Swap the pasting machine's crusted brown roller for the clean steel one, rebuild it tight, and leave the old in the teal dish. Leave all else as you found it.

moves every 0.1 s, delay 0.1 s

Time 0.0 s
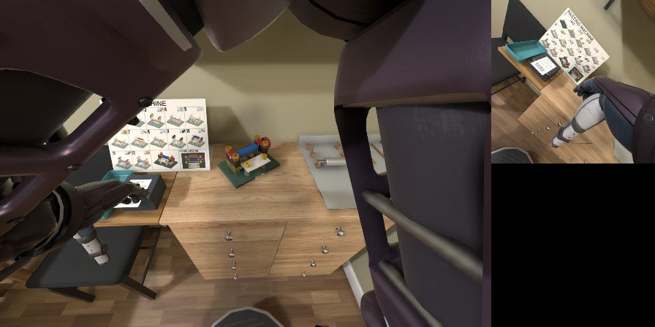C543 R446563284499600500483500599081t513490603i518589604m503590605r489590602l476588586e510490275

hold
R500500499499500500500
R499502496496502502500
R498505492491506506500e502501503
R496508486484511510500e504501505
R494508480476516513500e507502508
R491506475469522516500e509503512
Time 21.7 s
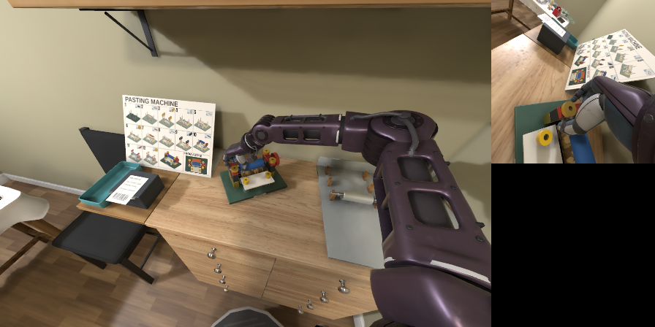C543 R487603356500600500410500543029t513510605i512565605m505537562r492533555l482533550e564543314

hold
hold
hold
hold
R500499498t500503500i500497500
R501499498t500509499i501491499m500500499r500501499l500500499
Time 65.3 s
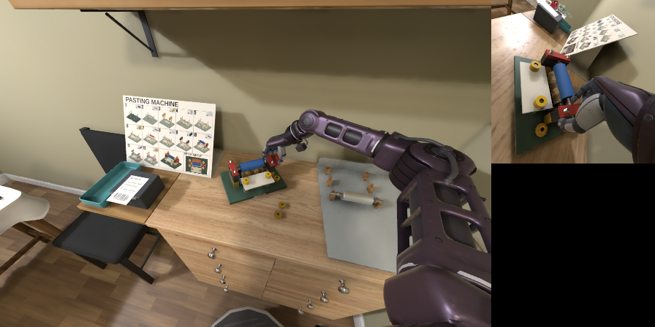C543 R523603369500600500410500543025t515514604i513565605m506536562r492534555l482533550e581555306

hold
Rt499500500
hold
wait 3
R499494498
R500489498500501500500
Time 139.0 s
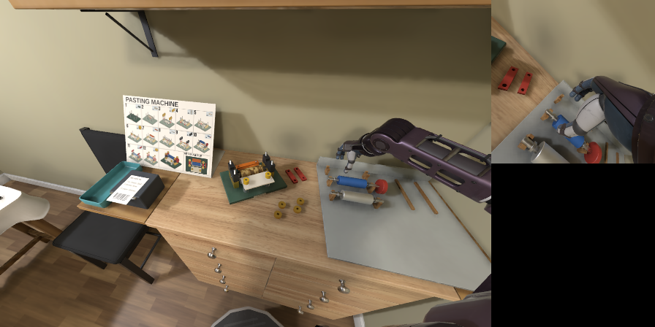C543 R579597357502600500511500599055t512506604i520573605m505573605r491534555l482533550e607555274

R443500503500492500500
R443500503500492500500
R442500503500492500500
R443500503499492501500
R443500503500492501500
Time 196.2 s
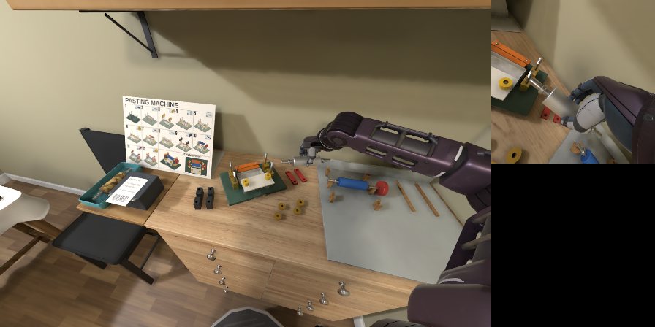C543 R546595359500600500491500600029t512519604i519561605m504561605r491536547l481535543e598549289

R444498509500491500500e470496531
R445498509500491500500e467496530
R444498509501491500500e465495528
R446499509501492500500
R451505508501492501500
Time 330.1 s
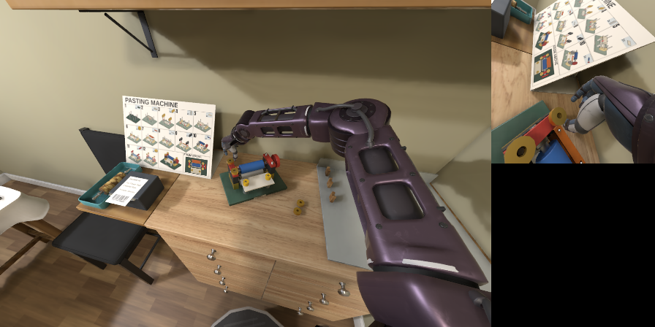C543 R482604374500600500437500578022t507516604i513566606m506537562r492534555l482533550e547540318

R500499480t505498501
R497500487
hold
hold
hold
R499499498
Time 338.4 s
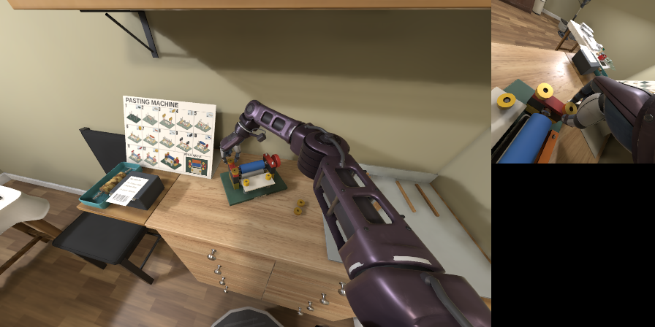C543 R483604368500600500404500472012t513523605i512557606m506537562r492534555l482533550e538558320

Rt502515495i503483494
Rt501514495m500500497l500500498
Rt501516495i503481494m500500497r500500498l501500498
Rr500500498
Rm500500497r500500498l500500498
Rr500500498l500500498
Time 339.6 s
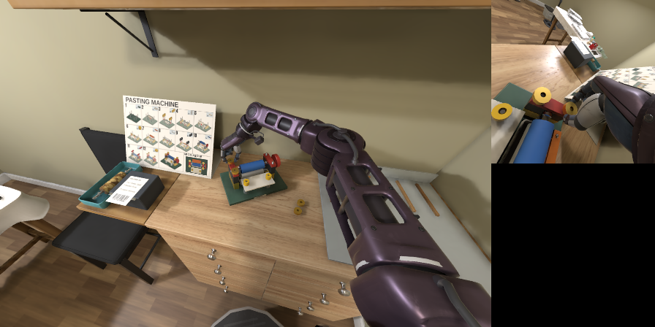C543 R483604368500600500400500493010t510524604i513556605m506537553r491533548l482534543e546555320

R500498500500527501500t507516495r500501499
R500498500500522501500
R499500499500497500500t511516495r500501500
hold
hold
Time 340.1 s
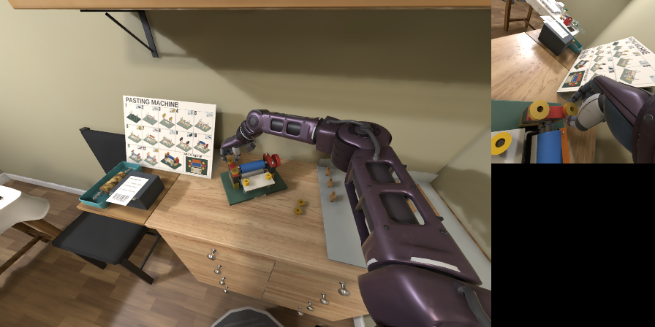C543 R483604368500600500403500523010t506525603i515556605m506538553r492535547l482535543e553552319

R500499499t512517495r500501499
hold
Rt510514496i500485495
Rt504505499i500495499r500500501
Rt500499500i501501500
Rt500497500i501503500
Rt500495500i500504500
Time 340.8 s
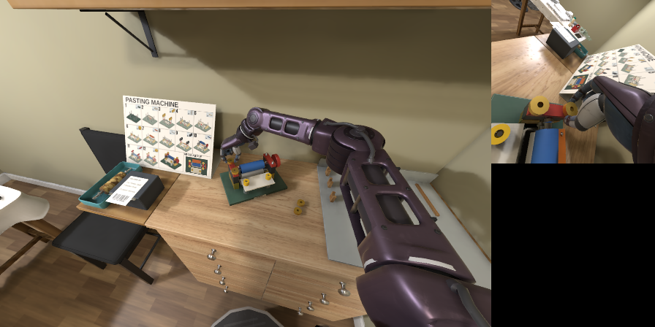C543 R483604368500600500401500517012t508523604i515557606m506538553r492536547l482535543e552553319

Rt502493500i498505500m500499504r500500501l500500502
Rt503495501i498505500m500498506r500498505l500499502
Rt504498501i498502500m500499506r500499504l500498505
Ri499500500m499500505l500499503
Ri499499500r500500502
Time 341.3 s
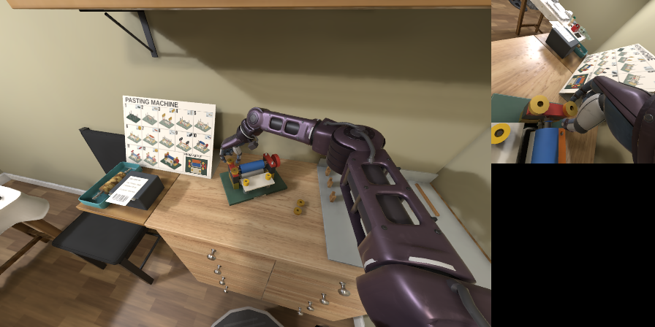C543 R483604368500600500401500517021t511516604i514564606m506536558r492534551l482534545e552553319

Rt501500500m500500502l500500501
Rr500500502
Rm500500501r500500502l500500501
Rl501500502
R499497499
R499493499
R503487497t500497500i500503500l500500501
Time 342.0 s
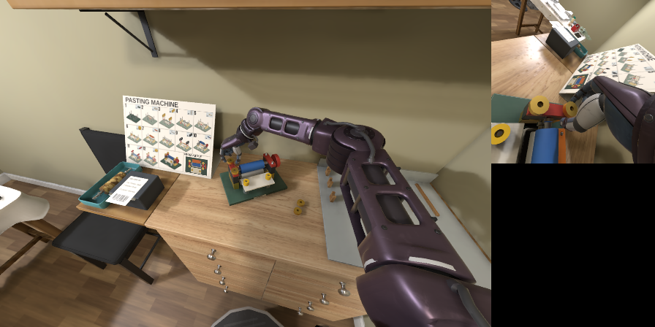C543 R483604368500600500401500517021t512516605i513563606m505536562r492534555l482533549e551553319

R512483493500502500500
R524484487500504500500e530486491
R538490481500506500500e544485484
R548496477500506500500
R552499475500507500500
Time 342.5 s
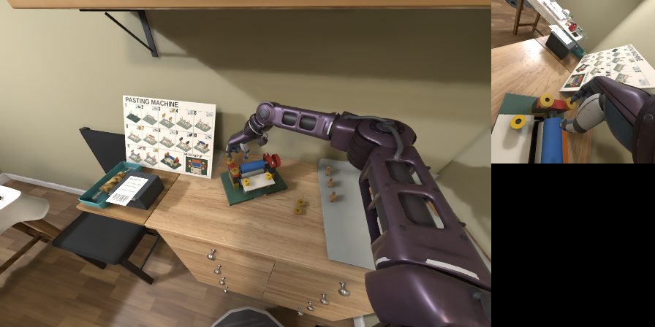C543 R492598364500600500402500522025t512514605i513566606m505536562r492534555l482533550e563547315

R552500474500507500500
R551499475499507499500
R551500475499507499500
R552500475499507499500e541501461
R552500475500507500500
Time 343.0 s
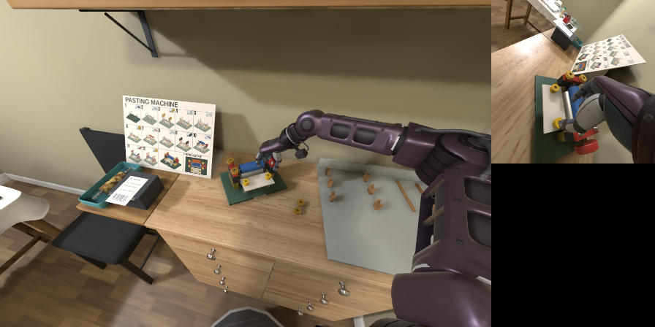C543 R518597352500600500406500534025t512514605i513566606m505536562r492534555l482533550e587547300

R553499475500508500500
R549506477500507499500
R543519480499506499500
R531533485499504499500
R516540492
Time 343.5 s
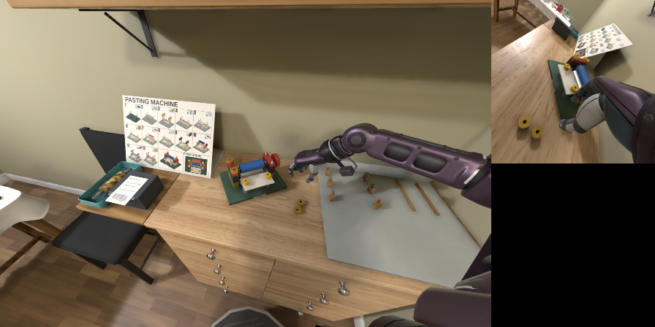C543 R543600341500600501411500545025t512514605i513566606m505536562r492534555l482533550e604551280

R505540498
R499535500
R499526500500501500500e498503505
R499517499e499500505
R499509499
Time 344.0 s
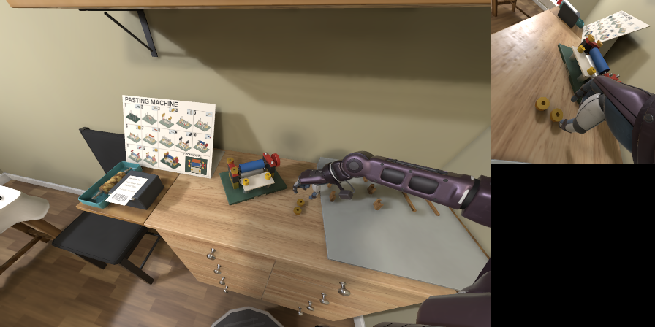C543 R547618339500600500412500547025t512514605i513566606m505536562r492534555l482533550e605555278

hold
R499500500
hold
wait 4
R499504498
R500509498
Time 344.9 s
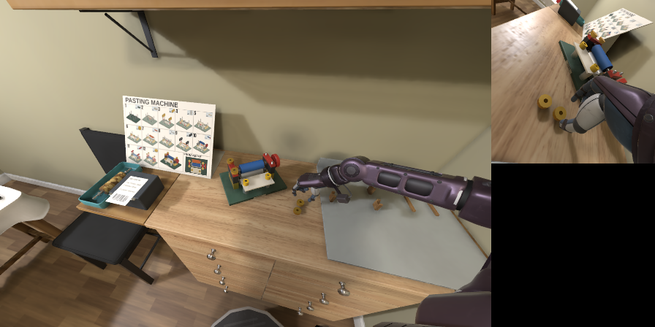C543 R547621339500600500412500547025t512514605i513566606m505536562r492534555l482533550e604555279

R500514497500499500500
R500516498
R499514499
R499510499
hold
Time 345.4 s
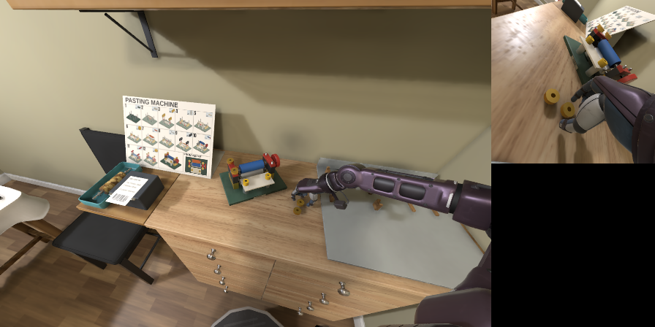C543 R547628338500600500412500547025t512514605i513566606m505536562r492534555l482533550e604557280

R499501499
hold
Rt500512500i500488500
Rt500506499i500494499
Rt500504500i500495500
Rt500504500i500495500
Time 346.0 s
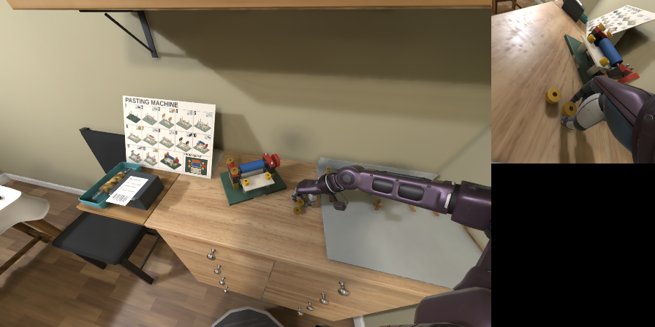C543 R547628338500600500412500547014t512521605i513558606m505536562r492534555l482533550e604558280

Rt500503500
Rt500504500i500497500
Rt501507498i501491497l500500499
Rt502515495i503484494m500500497r500500498l500500498
Rt502521493i503479492
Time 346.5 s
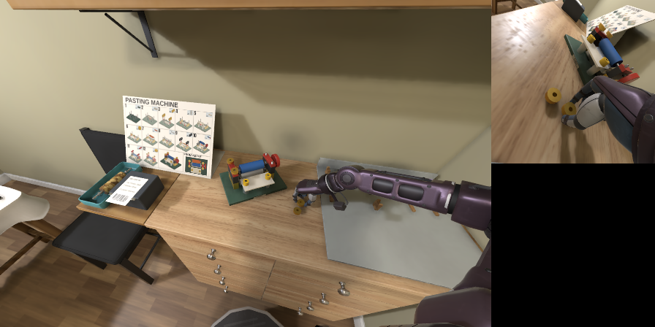C543 R547628338500600500412500547012t512522605i513556606m505536562r492534555l482533550e604558280

Rt502521493r500500498l501500498
Rt502521493m500500497r500500498l501501498
Rr500500498
Rm500500497r500500498l500500498
hold
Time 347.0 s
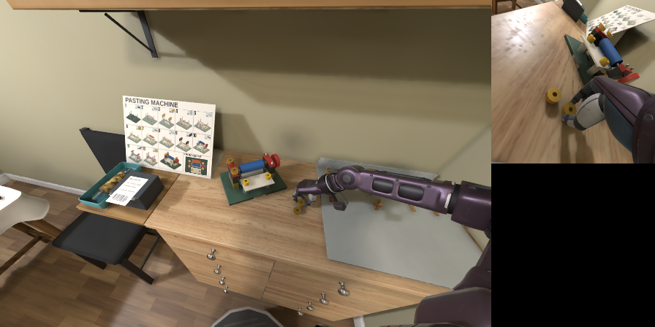C543 R547628338500600500412500547010t513523604i513555605m505537557r492534552l483534547e604558280

Rm500500498r500500498l500500498
hold
R499495499m500500498r500500498l500500498
R499488499
R499476499
R499465499m500501499r499501499l500501499
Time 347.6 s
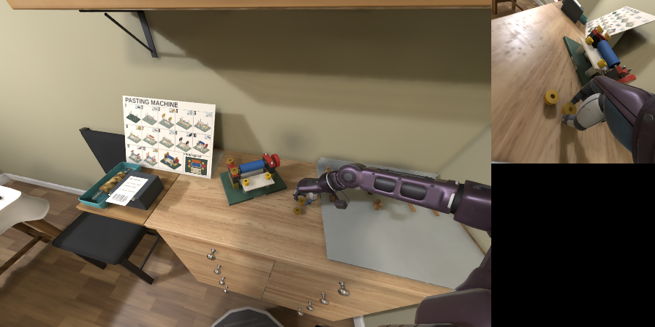C543 R547626338500600500412500547010t513523604i513555605m505537554r492534548l482534544e604557279

R499454500
R498449500
R495452503
R491460508499499500500r500501499l500501500
R487472514499493500500
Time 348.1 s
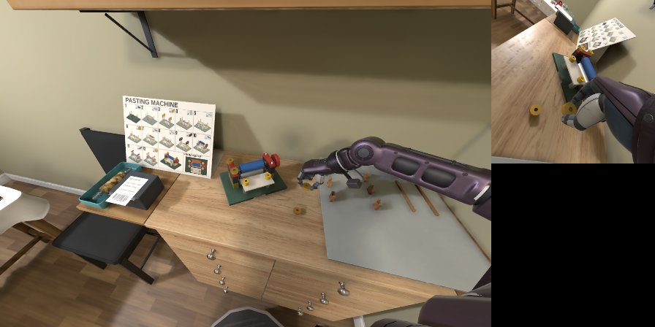C543 R546603339500600501412500547011t513523604i513555605m505538553r491535548l482535543e606553276

R482482520500485500500e484489528
R478491525500481500500e477488536
R475496529500481499500
R473499531500481499500
R472500531501481500500
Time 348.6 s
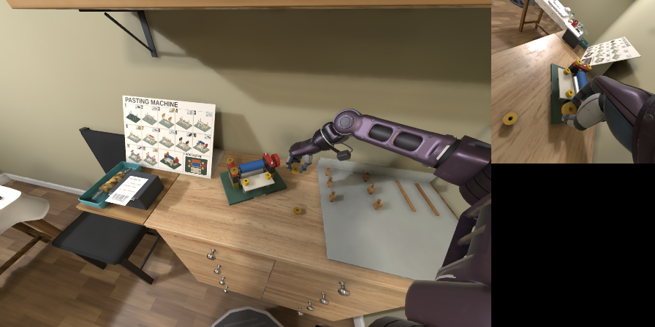C543 R537597350501600499402501522011t513523604i513555605m505538553r491536547l482536543e596548290

R472500531501480500500
R473500529501481500500
R476502525500484500500
R481505520501487500500
R488507511501492500500
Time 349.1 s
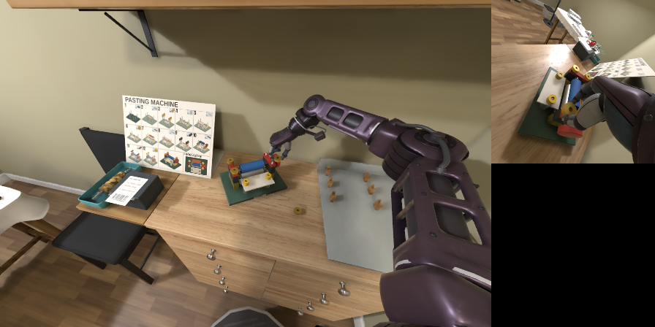C543 R525597365500600499400500490011t513523604i513555605m505538553r491536547l482536543e576550309

R495507504
R499504500
hold
hold
hold
hold
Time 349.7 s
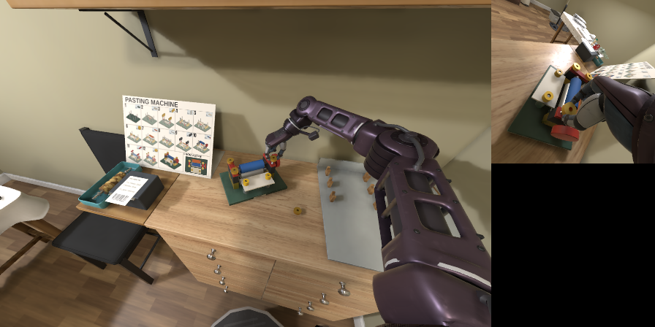C543 R523600367500600500401500486011t513523604i513555605m505538553r491536547l482536543e569552312

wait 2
R499500498
R499502498499500500500
R499503498
R499504498499499500500
R499504498
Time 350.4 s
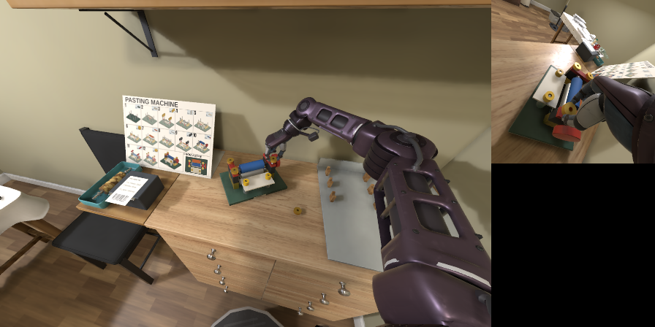C543 R523601367500600499401500486011t513523604i513555605m505538553r491536547l482536543e569553313

R499504499
R499503499
hold
hold
hold
R499499498500504500500
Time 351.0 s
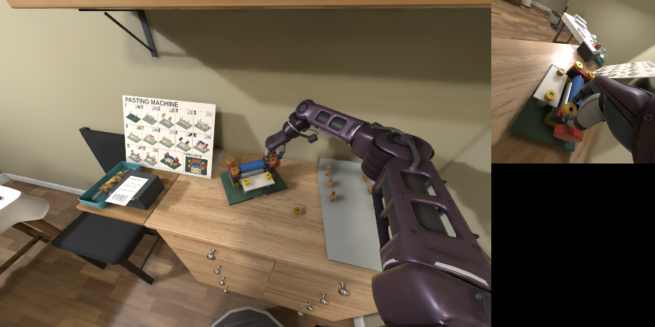C543 R523603367500600499401500485011t512523604i512555605m505538553r491536547l482536543e569554313

R499499498500520499500e519492489
R500499498500539499500
R500499498500549499500e533481478
R500499499500551500500
R500499499500548500500
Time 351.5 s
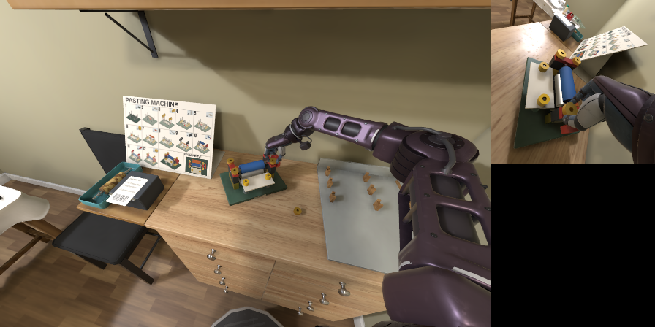C543 R523603367501600498407502536010t511524604i512555605m505538553r491536547l482536543e578549307

R499499498501544500500
R499498498501534500500
R499496498501518500500
R500495498
R500495498500501500500
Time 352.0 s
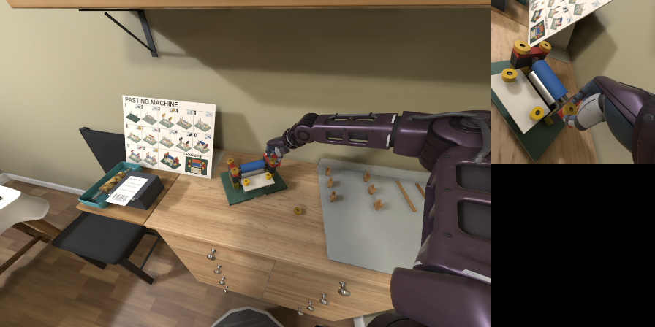C543 R522603367500600499440501580010t511524604i512555605m505538553r491536547l482536543e581538303

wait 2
R499497498t504516495i503483495
R499499498t501506499i501493499
Rt500499500i500501500
Rt500497500i500502500
Rt500495500i500504500
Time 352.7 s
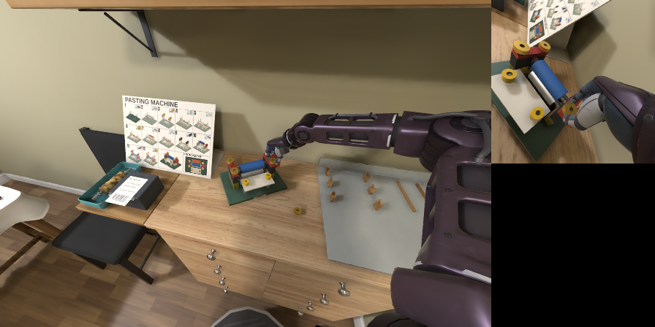C543 R522603367500600499441501580012t511523604i512557606m505538553r491536547l482536543e581538303

R500500499500498500500t501490500i500508499m500499504r500498502l500500502
R500500500500487500500t501492500m500500505r500498505l500498504
R500500500500474500500t501495500i500504500m500500505r500498505l501498505
R499499500501467500500t501498500m500500505r500500503l500499503
R499499499501467501500m500499504r500500502
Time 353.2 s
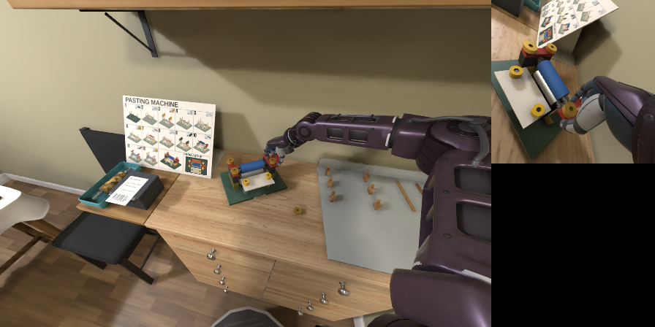C543 R523603367500600498428501569025t512514604i512566605m505537558r491534551l482534546e582542304

R499499499501478501500m500500503r500500502l500500501
R499499499500490500500
Rm500500501r500500502l501500501
hold
Rl500500501
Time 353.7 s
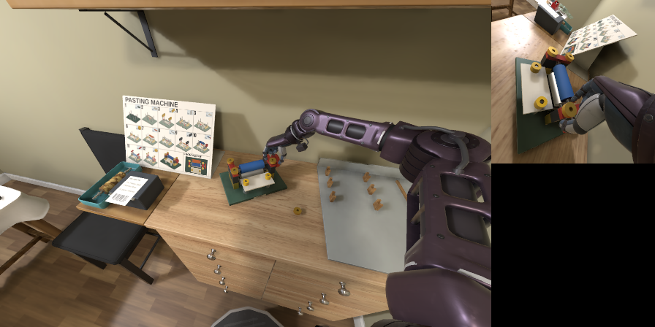C543 R522602367500600499410501543026t512513604i512566606m505537562r492533554l482534549e581548306

hold
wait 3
R490500498502500501500
R481501497503500503500
R479500498503500504500
R482499501502500504500
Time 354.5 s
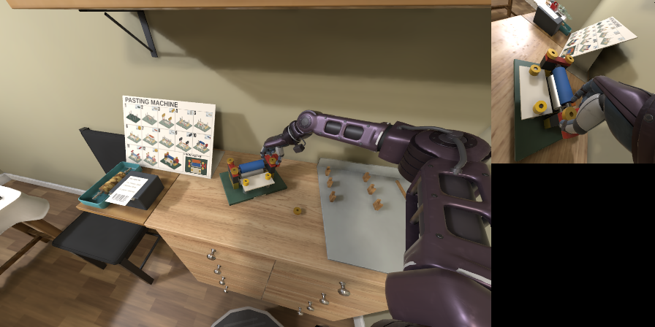C543 R519603367498600500410498543026t512512604i512566606m505536562r492533555l482534549e580548306

R486499505502500503500t500505500
R488500510501500502500t500508500
R493500513501500501500t497510500
R499500514t495510500
R507500512t491508500
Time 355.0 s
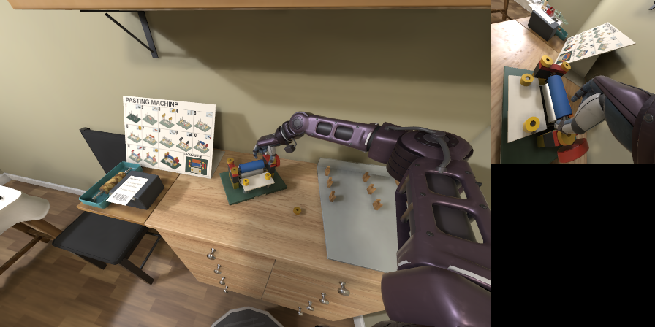C543 R513602370494600503410493543029t519510605i512566606m505536562r492533555l482534549e577550309

R513501508t491503500
R515501502t492498500
R516501496t494494500e509500495
R513501490t497490500e512497492
R509501486t500487501
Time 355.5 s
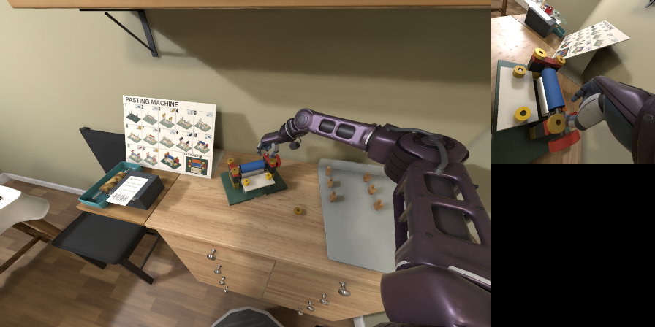C543 R518602373494600503410493543014t508524603i512566606m505536562r492533555l482534549e578551308

R503501485t503487501
R496500485t506490501
R490499489t508495501
R486500494t506499500
R485500500t505502500
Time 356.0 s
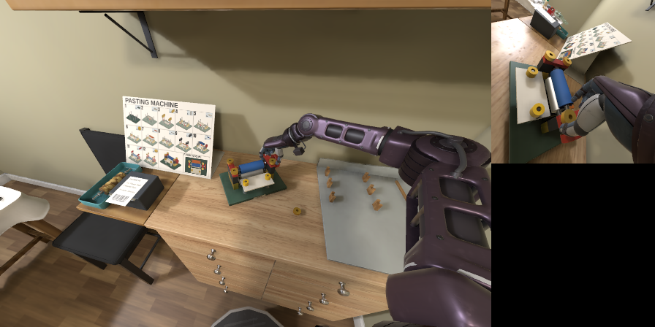C543 R518603367494600503410493543031t510507604i512566606m505536562r492533555l482534549e581550305

R486500505t503504500
R489499509t501507500
R493500512t498507500
R500500513t495509500
R507500512t492508500
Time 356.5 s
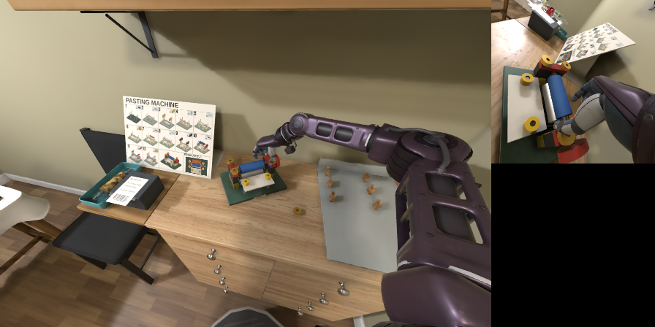C543 R513603370494600503410493543031t520508604i512566606m505536562r492533555l482534549e577550309

R513500509t491504500
R516501503t489499500
R517502496t490494500
R515502491t492489501e512499492
R510502486t497485502e512497492
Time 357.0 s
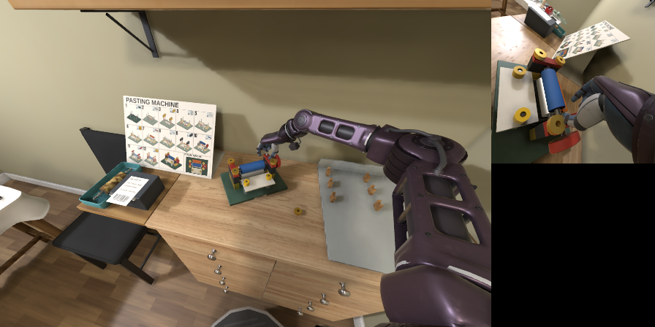C543 R518603373494600503410493543013t510526603i512566606m505536562r492533555l482534549e578551308

R504501484t502484502e511497492
R496499485t505488501e506496496
R490499489t507494500
R486499495t505502500
R485500500t503505500
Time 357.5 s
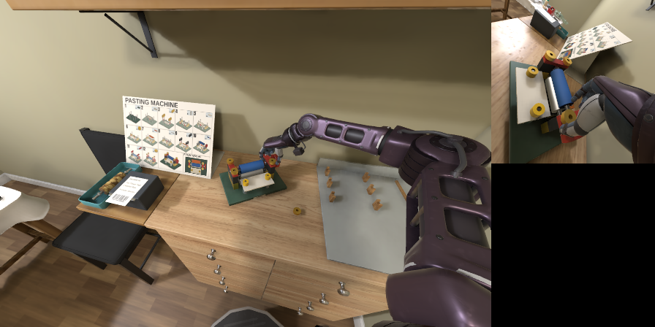C543 R518603367494600503410493543032t509507604i512566606m505536562r492533555l482534549e581550306

R486500505t502508500
R488500509t501511500
R493500513t499512500
R499500514t495512500
R507500512
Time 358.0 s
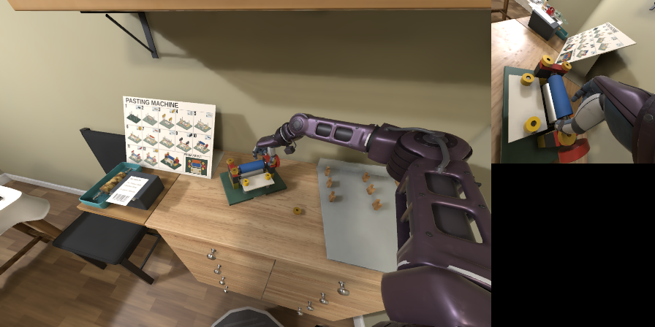C543 R513603370494600503410493543028t519511605i512566606m505536562r492533555l482534549e576550309

R513501508t492503499
R516501502t492498500
R516501496t493494500
R513501490t496489501
R510501486t500486502
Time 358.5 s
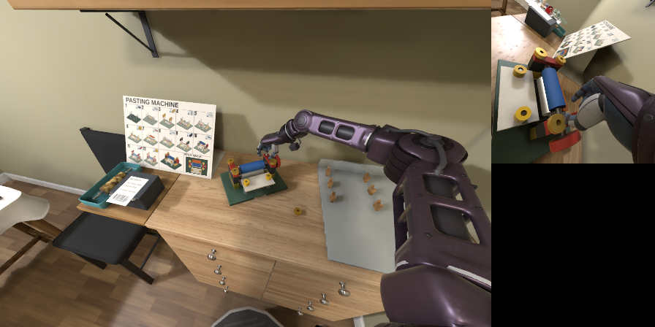C543 R518603373494600503410493543013t509526603i512566606m505536562r492533555l482534549e578551308

R504501484t503485502
R497500485t507488501
R489499489t509493501e501493498
R486499495t506498500
R485500500t504501500
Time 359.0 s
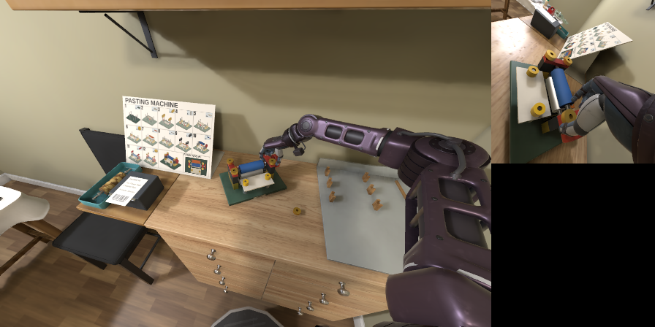C543 R518603367494600503410493543031t511508605i512566606m505536562r492533555l482534549e581550306

R486500505t501505500
R490500509t499507500
R494499512t497508500
R500499513t495509500
R506500513t492509499
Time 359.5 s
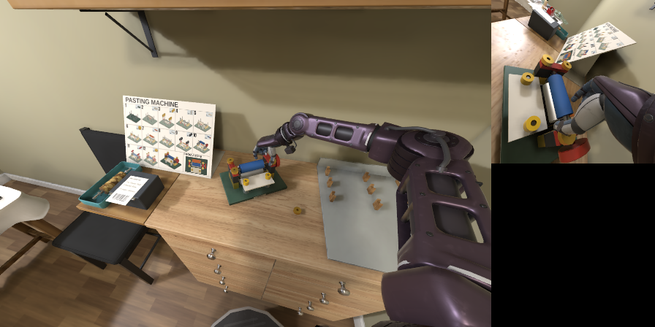C543 R513603370494600503410493543031t520508605i512566606m505536562r492533555l482534549e576549309

R513501509500500499500t490505499
R516502503t489499500
R516502496499500498500t490494501
R515502490498500497500t493489501
R514502484498500496500t498486502
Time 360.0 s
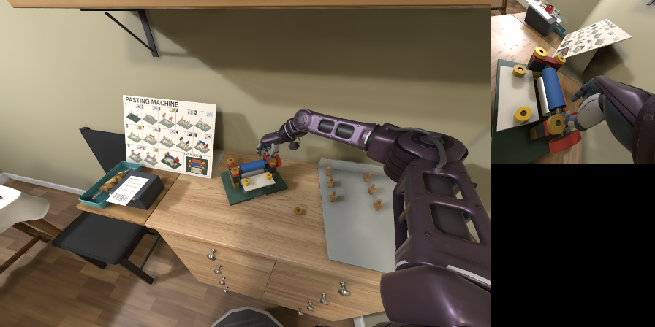C543 R518603373495600503410494544014t509525603i512566606m505536562r492533555l482534549e577550308

R513501481498500496500t502486501
R508500485t505490501
Rt505499500
Rt504503500
Rt503504500
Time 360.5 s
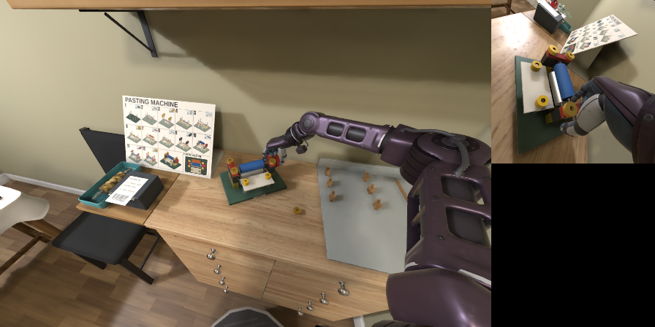C543 R523604367500600500410500544029t509509604i512566606m505536562r492533555l482534549e581549305

hold
hold
hold
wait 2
R493499494501500501500
R486499491502500502500
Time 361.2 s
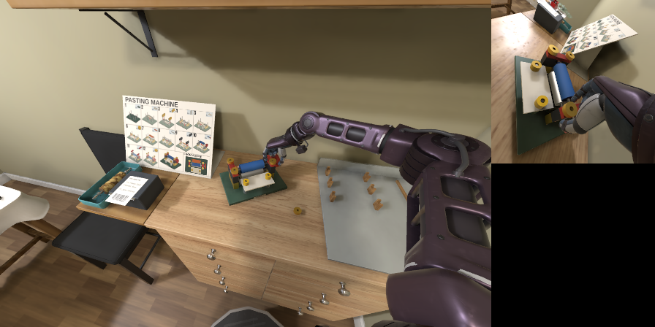C543 R522604367499600500410500544025t512513604i512566606m505536562r492533555l482534549e581549305

R481498495502500502500e496497503
R480498504501500503500e489498508
R483499509501500503500
R487500511501500503500
R493500512
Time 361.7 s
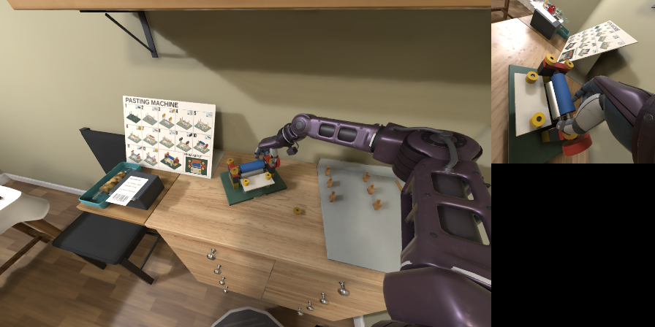C543 R514604368495600502410495544029t516509605i512566606m505536562r492533555l482534549e578549308

R497500513t495505500
R504500513t492505500
R509501511t490503500
R514501506501499499500t488500500
R517502502500499498500t487496500
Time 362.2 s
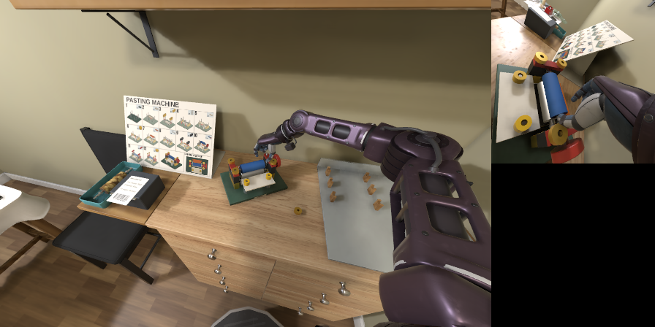C543 R515603373494600502410493544018t519521604i512566606m505536562r492533555l482534549e576551310

R521503497499500497500t488491500
R522503491498500496500t494487501
R515500484499500496500t499489500
R507499482499500496500t500490500
R501500487t504496500
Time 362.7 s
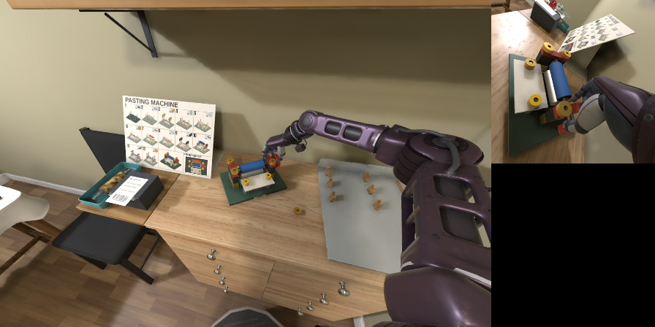C543 R523604369499600501410499544026t507513604i512566606m505536562r492533555l482534549e580550307

R499500494t505501501
Rt504503501
hold
hold
hold
hold
